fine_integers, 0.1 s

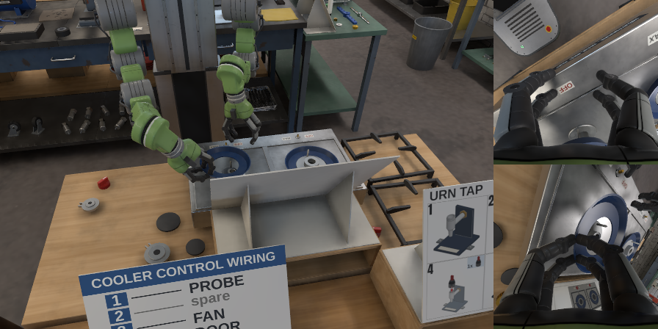R 497 20 155, -27 47 -84, -40 74 54, 0, tips 18 -5 145, 18 6 146, -18 6 145, -18 -6 145. L 301 168 115, 7 13 -99, 49 86 15, 61, tips 18 38 147, 18 -38 147, -18 -39 147, -18 38 146. Base. Camera 1299 19 880, -74 12 -66, 16 99 -1
49727,1989,15489,7047,-27887,-8154,0,1840,-520,14507,1842,637,14576,-1842,604,14540,-1842,-558,14527,30147,16767,11470,8009,29937,2234,6065,1830,3832,14678,1842,-3833,14659,-1842,-3856,14678,-1842,3785,14648,0,0,0

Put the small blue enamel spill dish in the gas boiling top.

50469,3891,15104,7527,-27809,-8247,0,1821,2009,12918,1842,-3108,11835,-1842,-3030,11828,-1842,3100,11841,30201,16782,11482,8005,29914,2217,6113,1831,3854,14680,1842,-3898,14671,-1842,-3899,14691,-1842,3820,14651,8,-9,-1
